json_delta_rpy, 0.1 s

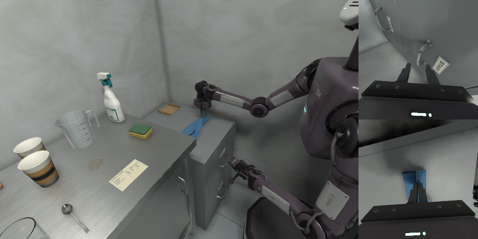R 621 -331 762, -3 1 -100, -94 35 3, 2. L 389 -135 565, 44 -68 -58, 69 -15 71, 40. Base. Camera 329 652 1401, 37 -76 -54, -92 -38 -9

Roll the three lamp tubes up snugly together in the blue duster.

{"right": {"position": {"x": 8.0, "y": -2.6, "z": -3.8}, "rotation": {"roll": 0.2, "pitch": 0.4, "yaw": 0.2}, "grip": 0.03}}
